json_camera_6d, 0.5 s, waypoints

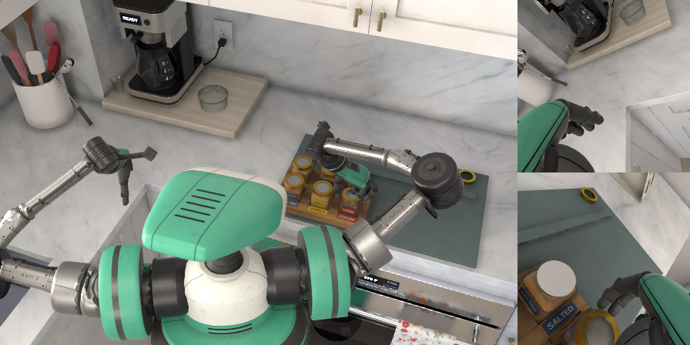R 256 59 1594, 0 72 70, 100 1 -1, 60, tips 16 9 124, 24 85 126, 6 84 125, -10 41 60, -22 40 54. L -331 27 1458, 2 71 70, 11 70 -71, 96, tips 15 12 123, 21 -106 124, 4 -106 125, -13 -107 122, -28 -104 102. Base. Camera 1258, -2 -71 -70
{"right": {"position": [0.256, 0.059, 1.594], "rotation": [0.011, -0.696, 0.718, 1.000, 0.010, -0.006], "gripper": 0.060, "thumb": [0.016, 0.009, 0.124], "index": [0.024, 0.085, 0.126], "middle": [0.006, 0.084, 0.125], "ring": [-0.010, 0.041, 0.060], "little": [-0.022, 0.040, 0.054]}, "left": {"position": [-0.331, 0.027, 1.458], "rotation": [0.994, -0.090, 0.065, 0.110, 0.695, -0.710], "gripper": 0.096, "thumb": [0.015, 0.012, 0.123], "index": [0.021, -0.106, 0.124], "middle": [0.004, -0.106, 0.125], "ring": [-0.013, -0.107, 0.122], "little": [-0.028, -0.104, 0.102]}, "base": [0.000, 0.000, 0.000]}

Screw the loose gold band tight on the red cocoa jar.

{"right": {"position": [0.252, 0.056, 1.594], "rotation": [-0.827, -0.398, 0.398, 0.563, -0.577, 0.593], "gripper": 0.061, "thumb": [0.015, 0.009, 0.124], "index": [0.024, 0.085, 0.126], "middle": [0.006, 0.085, 0.125], "ring": [-0.010, 0.040, 0.066], "little": [-0.021, 0.039, 0.058]}, "left": {"position": [-0.331, 0.027, 1.457], "rotation": [0.994, -0.090, 0.066, 0.110, 0.696, -0.710], "gripper": 0.096, "thumb": [0.015, 0.012, 0.123], "index": [0.021, -0.106, 0.124], "middle": [0.004, -0.106, 0.125], "ring": [-0.013, -0.107, 0.122], "little": [-0.028, -0.104, 0.102]}, "base": [0.000, 0.000, 0.000]}
